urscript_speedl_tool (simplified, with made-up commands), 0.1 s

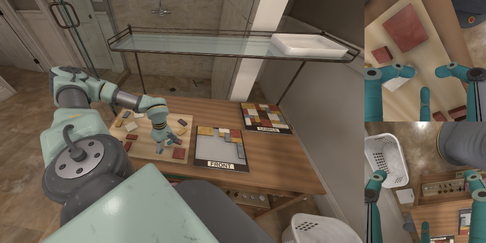R 431 387 -42, 0 100 0, -68 0 73, 142, tips 0 -82 147, 71 41 147, -71 41 147. L -95 570 385, 0 100 -2, -15 -2 -99, 39, tips 0 27 133, 24 -14 133, -24 -14 132. Base. Head 47 46. Camera 622, 0 72 70, 100 0 0

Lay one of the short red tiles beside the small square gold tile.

right: speedl(in_tool([0.000, 0.000, 0.000, 0.00, 0.00, 0.00]), a=5)
right: rq_move(0)
right: set_thumb([0.000, 0.000, 0.000])
right: set_index([0.000, 0.000, 0.000])
right: set_middle([0.000, 0.000, 0.000])
left: speedl(in_tool([-0.293, 0.024, 0.002, 0.00, 0.00, 0.00]), a=5)
left: rq_move(183)
left: set_thumb([0.000, 0.000, 0.000])
left: set_index([0.000, 0.000, 0.000])
left: set_middle([0.000, 0.000, 0.000])
set_base([0.000, 0.000, 0.00])
set_head([0.00, 0.00])
